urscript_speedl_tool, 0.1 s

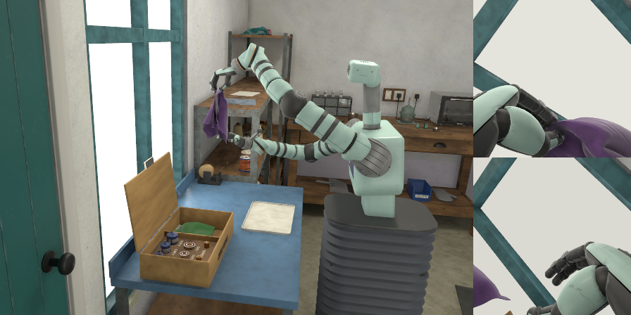R -37 436 1775, -45 -14 -88, -86 -22 47, 39, tips 13 13 104, 18 65 105, 4 65 105. L -67 211 1624, -28 96 1, 91 26 -32, 0, tips 12 -37 102, 16 -48 104, 4 -46 104. Base. Camera 758, 1 28 96, 100 -3 0

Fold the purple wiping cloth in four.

speedl(in_tool([-0.023, -0.011, 0.044, -0.37, 0.34, -0.08]), a=5) # right
rq_move(130) # right
set_thumb([0.000, 0.000, 0.000]) # right
set_index([0.000, 0.000, 0.000]) # right
set_middle([0.000, 0.000, 0.000]) # right
speedl(in_tool([0.000, 0.000, 0.000, 0.00, 0.00, 0.00]), a=5) # left
rq_move(255) # left
set_thumb([0.000, 0.000, 0.000]) # left
set_index([0.000, 0.000, 0.000]) # left
set_middle([0.000, 0.000, 0.000]) # left
set_base([0.000, 0.000, 0.00])
